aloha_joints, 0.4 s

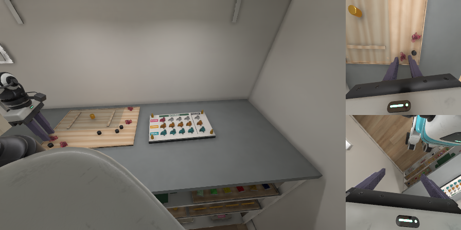R joints -8 136 51 107 -34 102 -130, 292 -231 383, 0 0 -100, 0 100 0, 128. L joints 91 127 -96 74 -89 85 -86, 39 753 41, 0 0 -100, -53 -85 0, 34. Torso joints 326. Base. Head 43 39. Camera 133 58 486, 57 53 -63, 68 -73 0
[1.589, 2.224, -1.671, 1.288, -1.557, 1.483, -1.499, 0.27, -0.144, 2.377, 0.898, 1.868, -0.586, 1.788, -2.276, 1.00, 0.326, 0.000, 0.000, 0.000, 0.750, 0.681]

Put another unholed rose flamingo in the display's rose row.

[1.599, 2.213, -1.709, 1.273, -1.554, 1.459, -1.495, 0.27, -0.143, 2.376, 0.897, 1.869, -0.586, 1.789, -2.276, 1.00, 0.326, 0.000, 0.000, 0.000, 0.750, 0.681]
